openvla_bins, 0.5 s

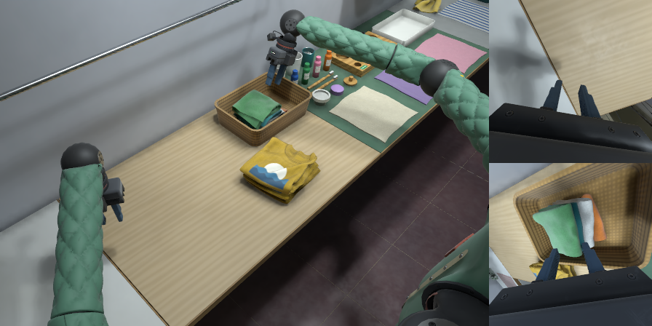R 104 -293 1498, -28 84 47, 65 -20 73, 44. L -344 141 1080, 8 69 72, 98 -18 7, 33. Base. Camera 1027, 2 -70 -71

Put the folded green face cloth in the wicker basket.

126 126 105 138 135 122 103 128 128 128 128 128 128 75 128 128 128
